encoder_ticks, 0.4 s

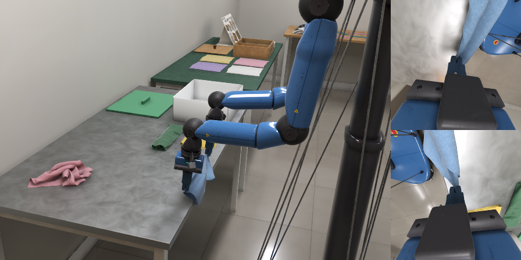R joints -15 1 85 0 -80 -76, 447 -120 861, 10 3 -99, 99 0 10, 2. L joints -4 -1 87 1 -80 -76, 445 187 861, 10 -2 -99, -98 -18 -10, 2. Torso joints 842. Base. Camera 62 1422 1612, 26 -89 -38, -96 -29 4
1882,2056,3017,2049,1139,1186,2,2003,2033,3042,2059,1137,1184,2,842,0,0,2048

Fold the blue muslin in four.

1898,2130,2927,2055,1173,1170,6,2017,2105,2957,2063,1166,1170,0,842,0,0,2048
